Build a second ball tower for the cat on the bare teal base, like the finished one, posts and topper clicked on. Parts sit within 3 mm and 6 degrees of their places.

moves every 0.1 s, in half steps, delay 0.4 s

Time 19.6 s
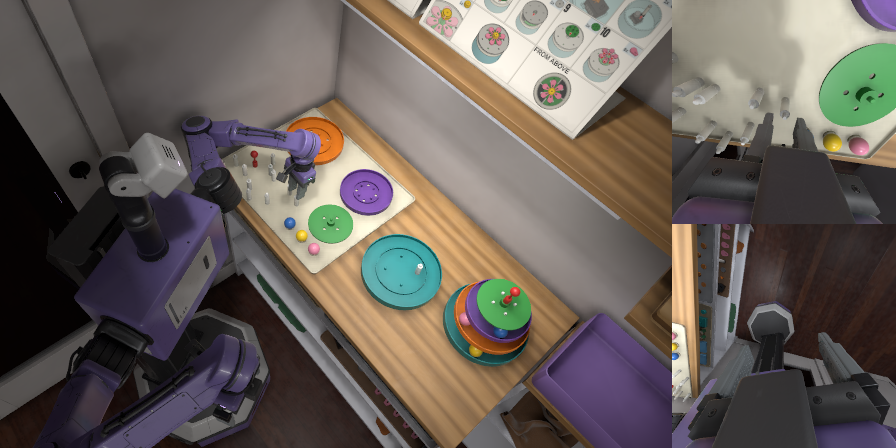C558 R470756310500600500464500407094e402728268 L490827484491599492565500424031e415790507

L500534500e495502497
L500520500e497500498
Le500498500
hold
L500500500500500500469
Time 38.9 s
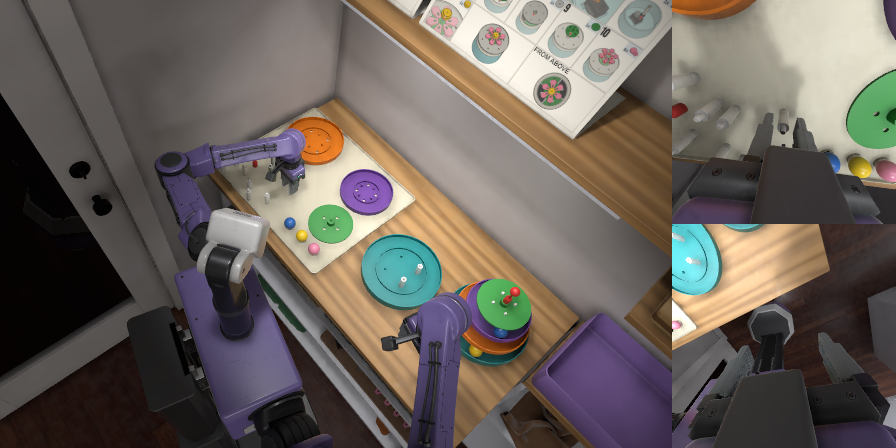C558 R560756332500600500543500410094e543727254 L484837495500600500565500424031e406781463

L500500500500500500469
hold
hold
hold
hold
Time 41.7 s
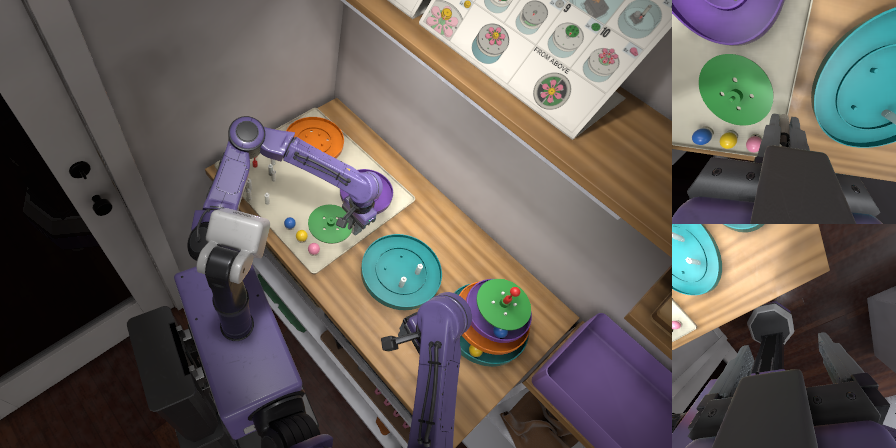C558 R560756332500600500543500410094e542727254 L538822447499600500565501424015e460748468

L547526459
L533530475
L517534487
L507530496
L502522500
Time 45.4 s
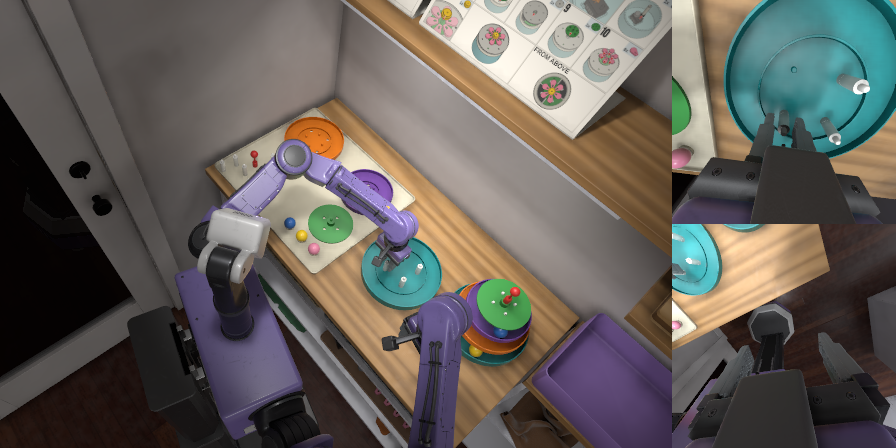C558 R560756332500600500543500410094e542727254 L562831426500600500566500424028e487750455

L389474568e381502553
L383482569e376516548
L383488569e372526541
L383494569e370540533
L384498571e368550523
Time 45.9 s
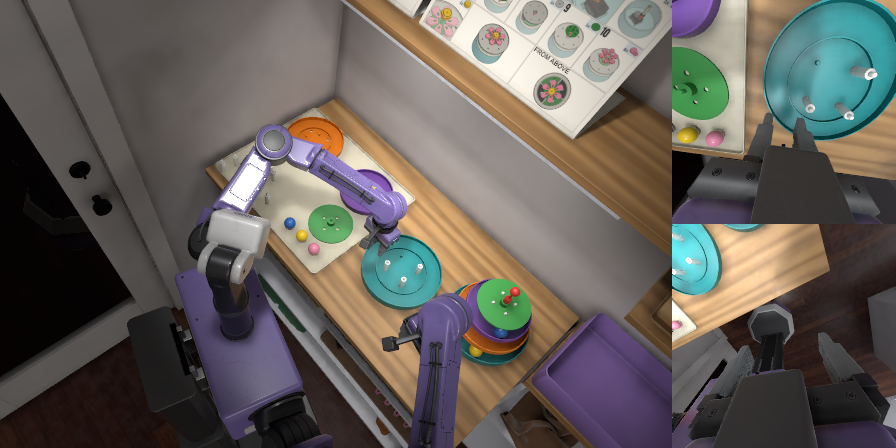C558 R560756332500600500543500410094e542727254 L547818435501600500566500425031e467744465

L384502571e367564513
L384504571e369582503
L383508569
L383510569
L383512569
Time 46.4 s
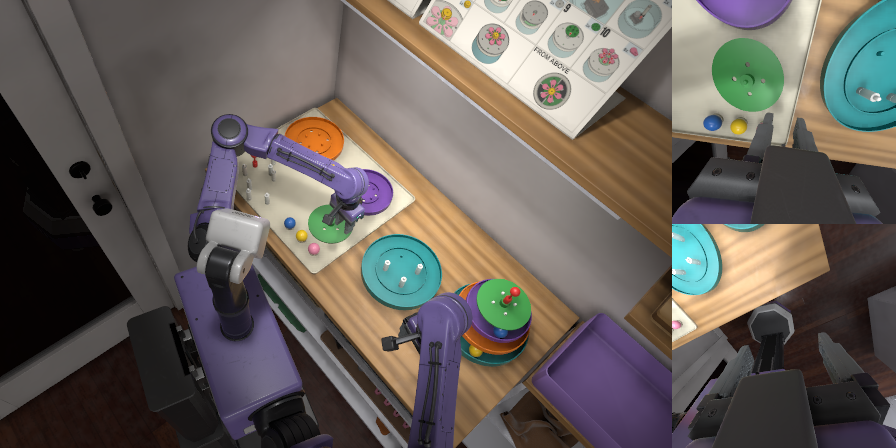C558 R560756332500600500543500410094e543727254 L522816450501600500566499424031e437753472

L383516569e405612450
L385518569501500504500e415600441
L385520569e426584436
L391522565e438574435
L403524558e450558441
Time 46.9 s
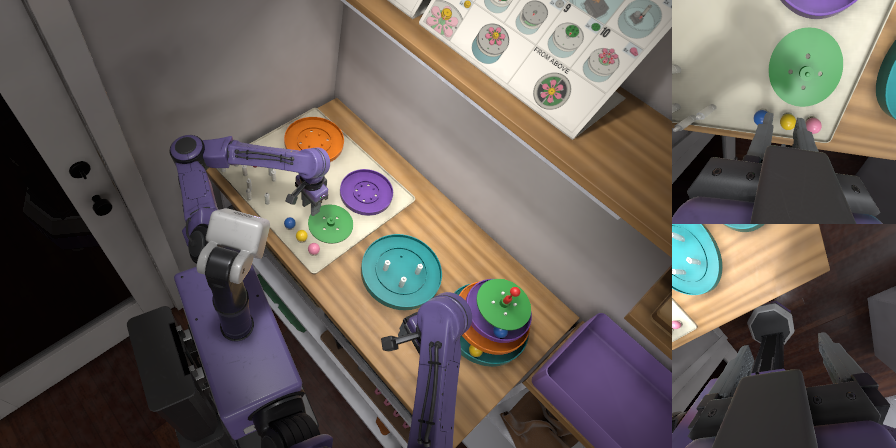C558 R560756332500600500543500410094e542727254 L499817464502600500565499424031e415773468

L418524550
L437526537
L455526526e479512472
L475526515
L488524509
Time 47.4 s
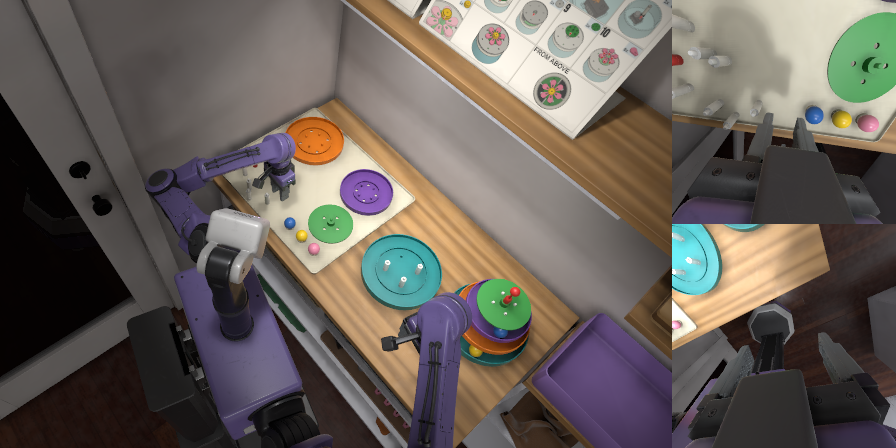C558 R560756332500600500543500410094e542727254 L476821478501600500565499424031e399793455

L497518503
hold
hold
hold
L500518500
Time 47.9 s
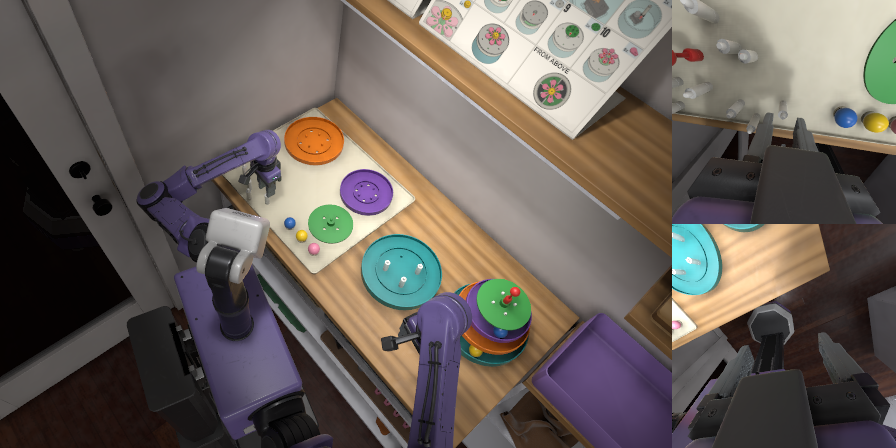C558 R560756332500600500543500410094e543727254 L466827484500600500565500424031e394797448

L500536502
L500552502
L500554502e506536482
L500546500e506534482
L500534500
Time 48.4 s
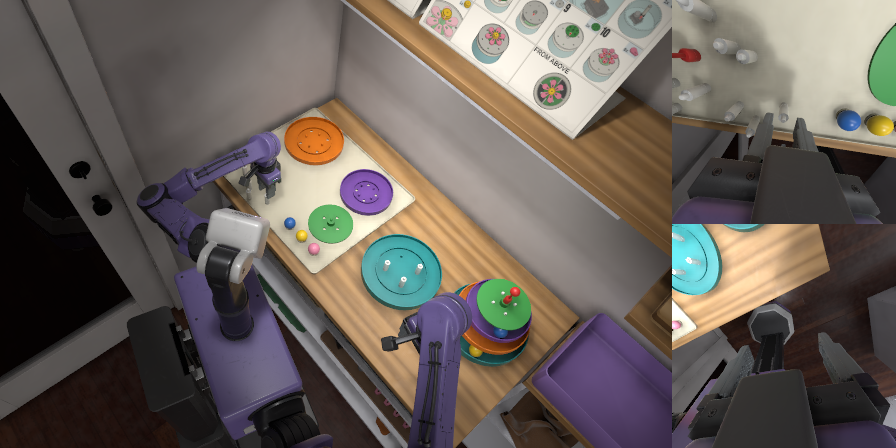C558 R560756332500600500543500410094e543727254 L466830484500600500565500424031e395799447

L500520498
hold
hold
L500500500500500500469
hold
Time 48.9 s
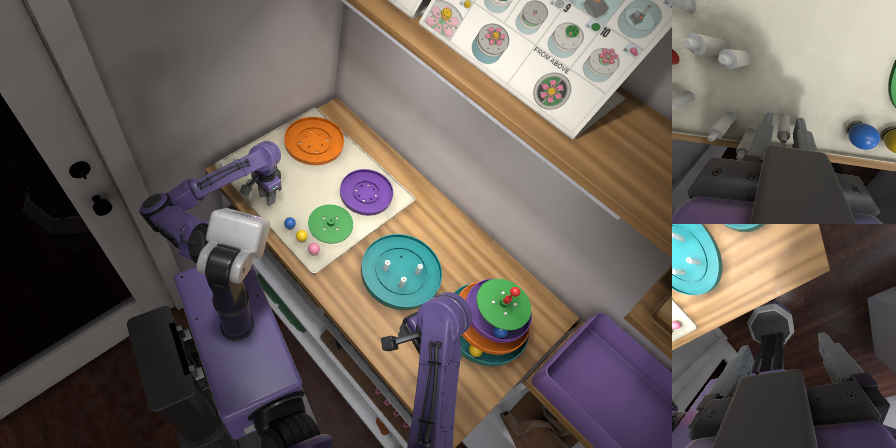C558 R560756332500600500543500410094e542727254 L466839484500600500565500424031e395805444

hold
hold
hold
hold
L500490500
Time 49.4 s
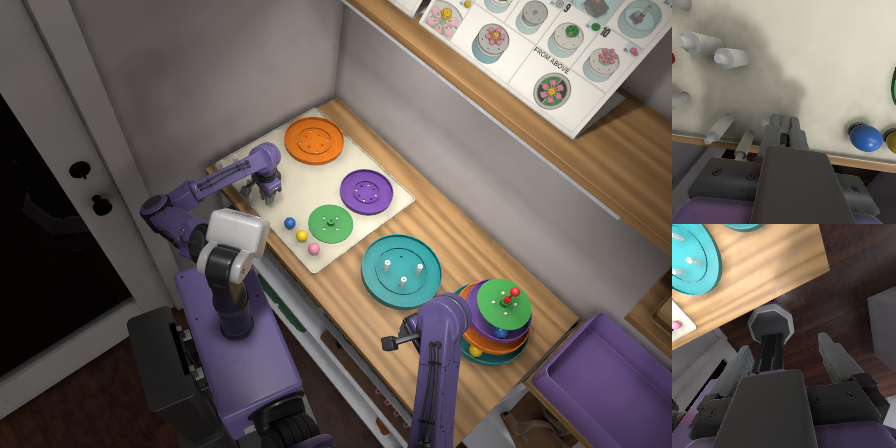C558 R560756332500600500543500410094e542727254 L466840484500600500565500424015e396805444

L502478500
L508464498
L518456491
L546454480e518458545
L576456466e534448561
L605462457e555434577
L619470449e568420582
L626476445
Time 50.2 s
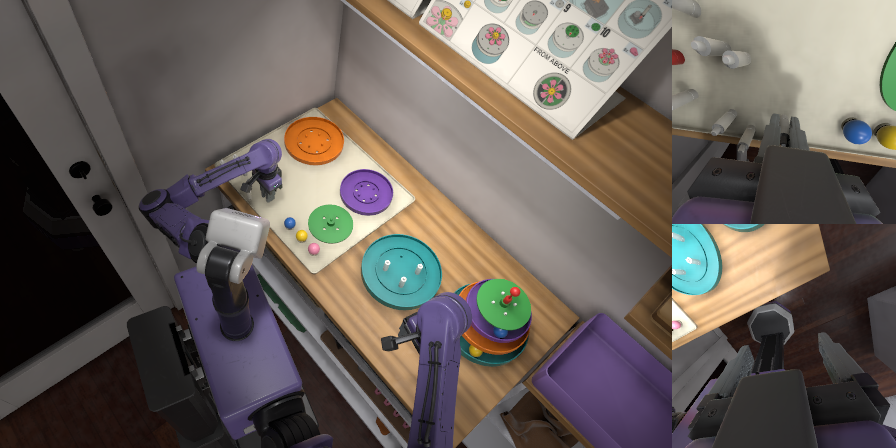C558 R560756332500600500543500410094e542727254 L468835484500600500565500424015e395801447

L628482444
L629484446
L627486447
L629488446
L630492444e643386503
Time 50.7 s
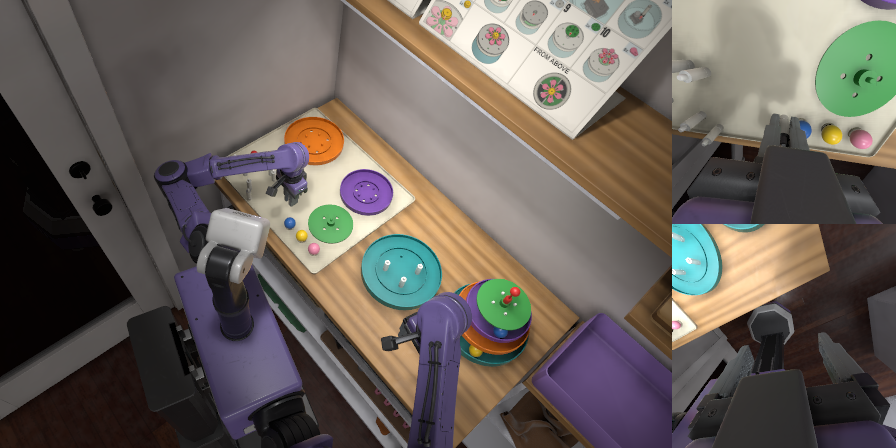C558 R560756332500600500543500410094e542727254 L489827474499600500565501424015e407785463

L633494445e646416490
L632498444e643442478
L632498444e641460468
L630500444e635476461
L630502444e631488454
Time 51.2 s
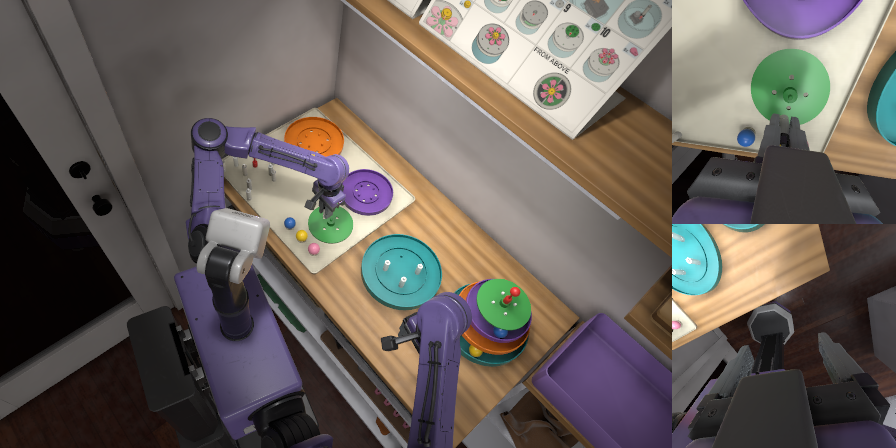C558 R560756332500600500543500410094e542727254 L517824463498600501566501425015e436753471

L630504444e625500447
L626508445e620512443
L619510449e608520439
L603512457e591526444
L586514464
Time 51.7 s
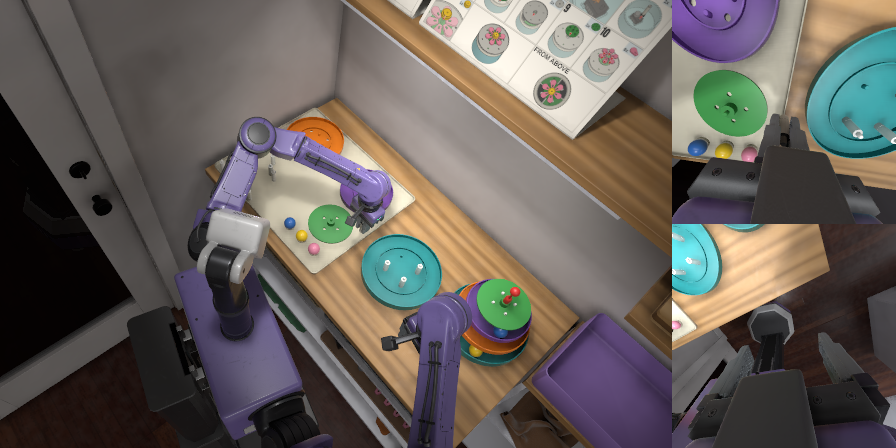C558 R560756332500600500543500410094e542727254 L545824451499600500566501425015e467744464

L562516476
L542520485
L523524494
L510524498
L502520500
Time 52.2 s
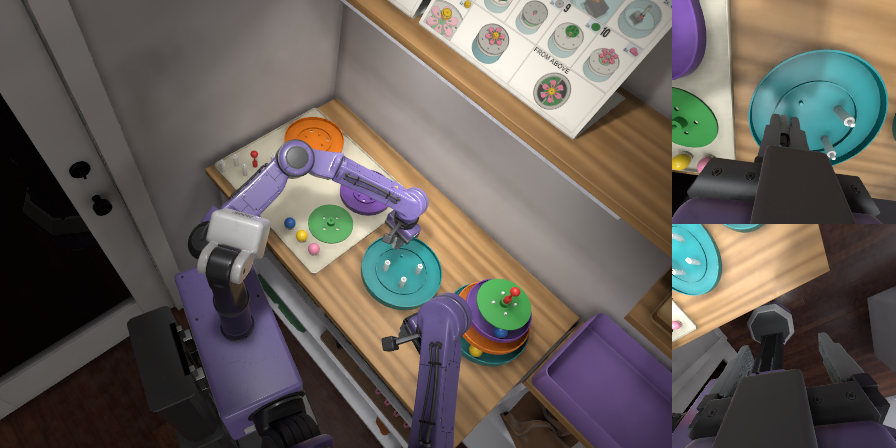C558 R560756332500600500543500410094e542727254 L569826440499600500566501424015e490748452

L500512500
hold
hold
hold
L500508502
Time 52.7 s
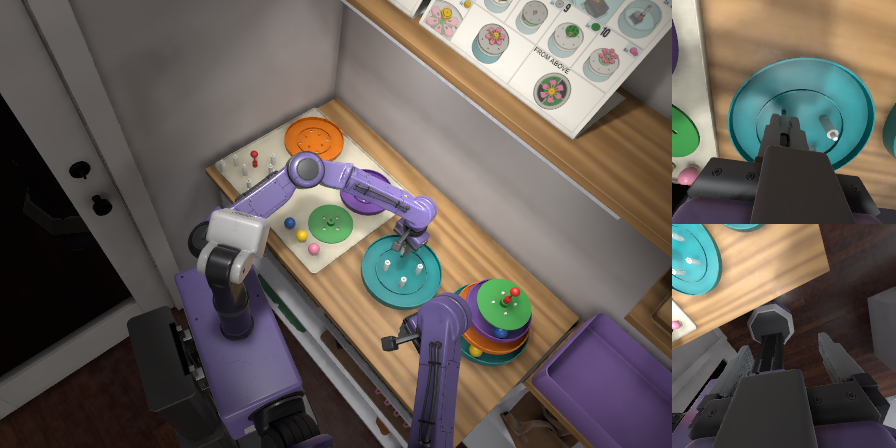C558 R560756332500600500543500410094e542727254 L575831438500600500566500424015e496751448

L500516502
L500520502
L500518502
L500518500
L500518500
L500520500
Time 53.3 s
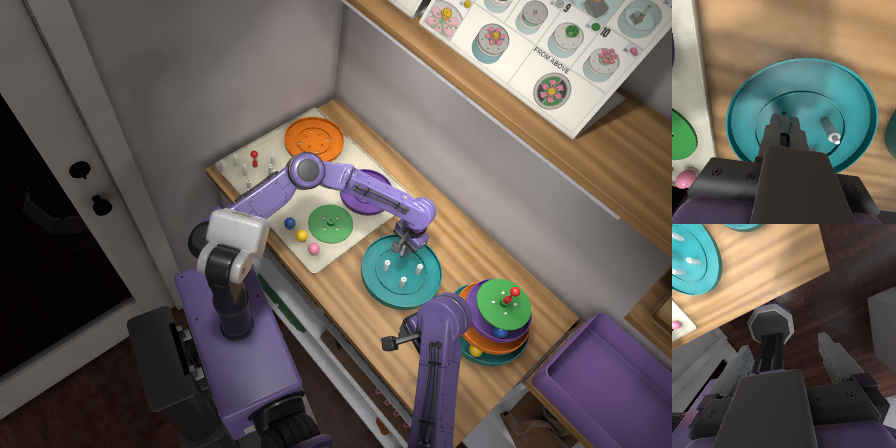C558 R560756332500600500543500410094e542727254 L575834438500600500565500424015e496753447

L500520500
L500526500
L500530500e501520504
L500532500
hold
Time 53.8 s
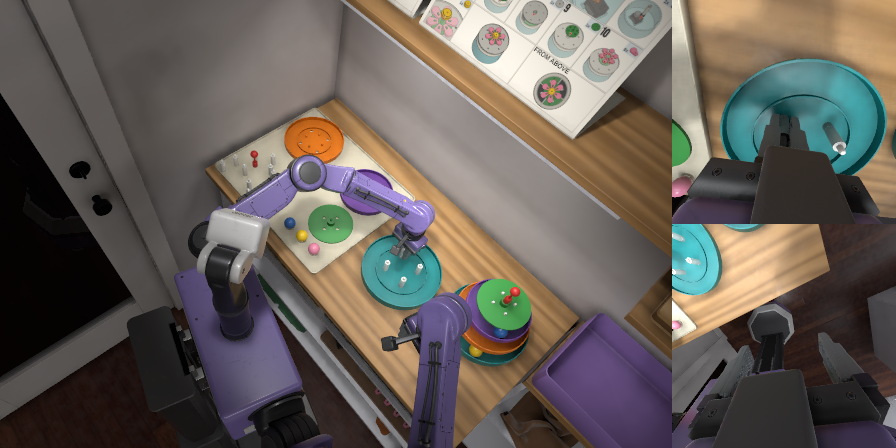C558 R560756332500600500543500410094e543727254 L575837438500600500565500424015e497754447

L500530502
hold
hold
L500516500
L500502500498500500513
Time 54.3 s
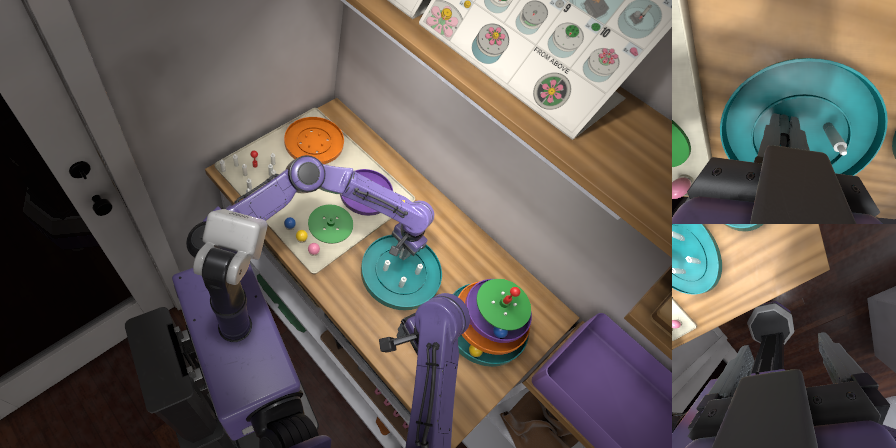C558 R559756331500600500544500410094e543727254 L575837438501600501566500425015e497755448

L500500500
L500498500500500500500
hold
L498492499
L500478500
L500458502
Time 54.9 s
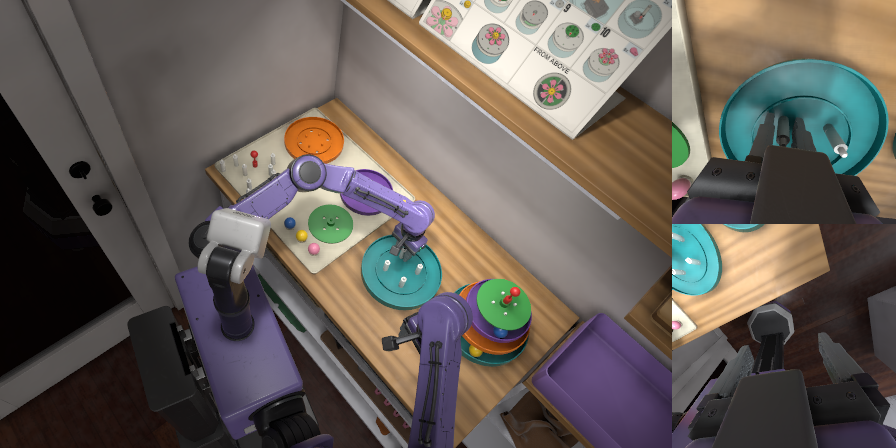C558 R560756332500600500543500410094e542728254 L575838438500600500566500424028e496755448

L499438502
L486430502500504500500
L460432504500510500500e457462527
L429442512500518500526
L399458518500526500500
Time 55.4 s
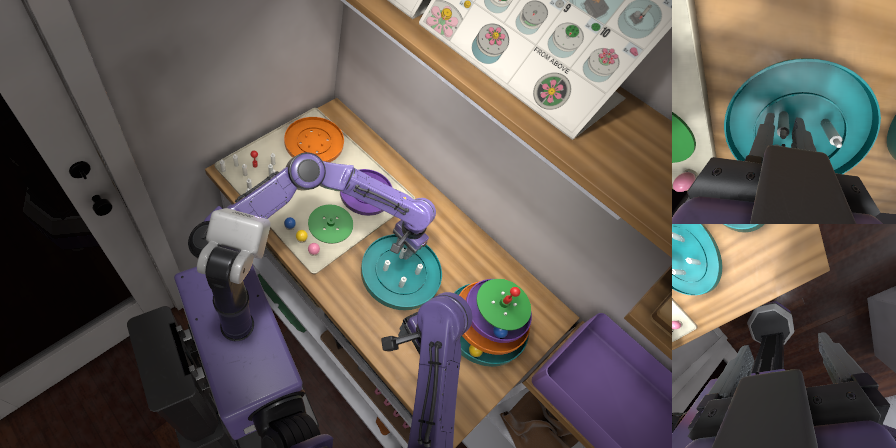C558 R560756332500600500543500410094e542727254 L575831438500600500566500424028e495751448

L378472523499532502500
L367486522499538502500e381488566
L363496523500540502500e376506563
L363504523500542502500e370522558
L361510523500542502500e368532548
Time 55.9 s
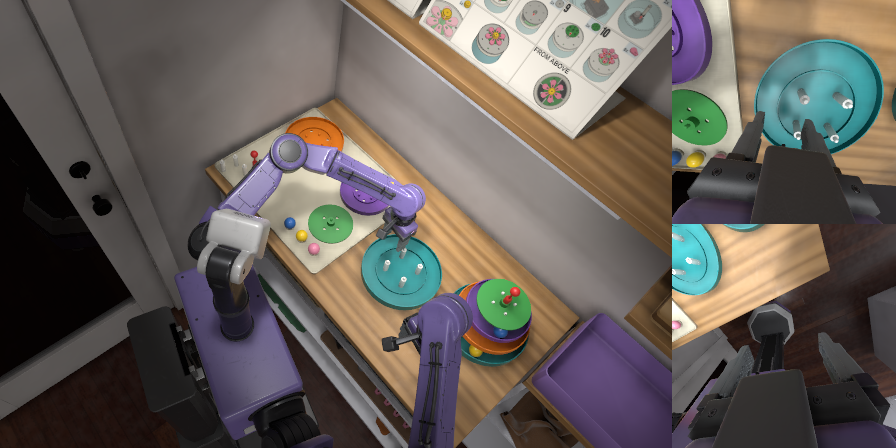C558 R560756332500600500543500410094e542727254 L562820440501600500556500417054e485744454

L361516523499544502500e366548540
L363520523500542502500e363558529
L367524522500540502500e362576519
L373528520500536502500e365594506
L387532517501530504500
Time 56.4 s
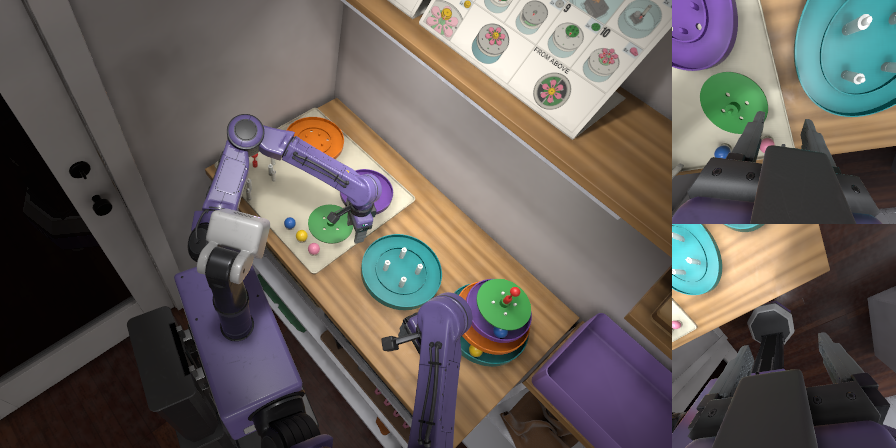C558 R560756332500600500543500410094e542727254 L533819445501600500529500404054e457745468

L403532515501524504500
L427532513500518502500
L447530509500512502500
L469530506
L484530502
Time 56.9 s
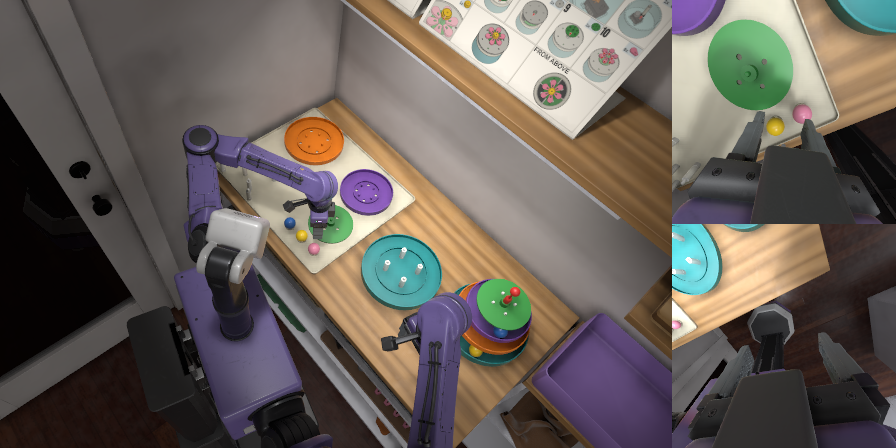C558 R560756332500600500543500410094e542727254 L504825450501600500500500400054e422766471

L494522501
hold
hold
hold
L498512500
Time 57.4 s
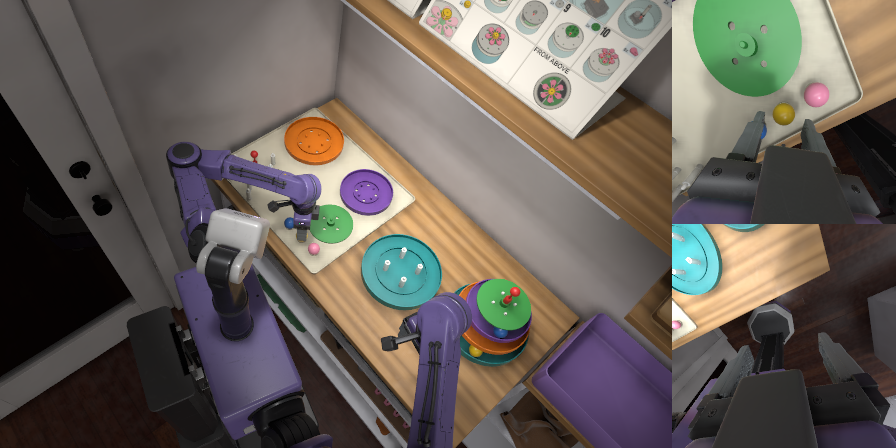C558 R560756332500600500543500410094e542727254 L496831451501600500495500400054e414776468

L498526500
L498538500
L500540500
L500534500
L500526500
L500514500
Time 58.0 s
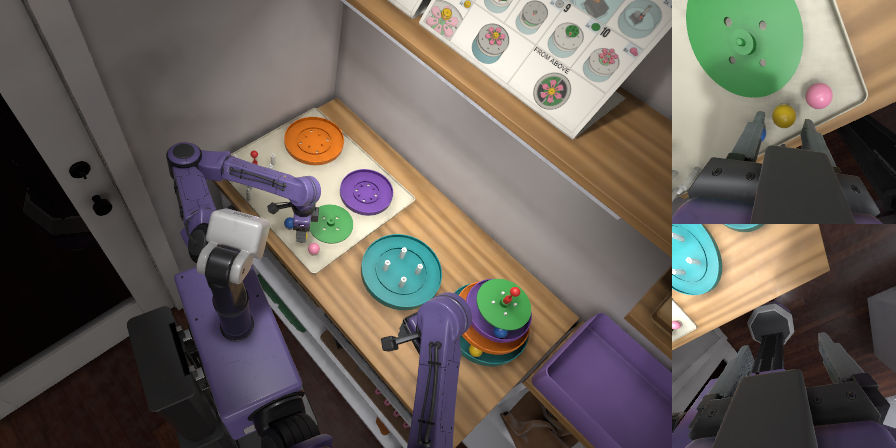C558 R560756332500600500543500410094e542727254 L496834451500600500495500400054e414776468

hold
hold
L500500500500500500478
hold
hold
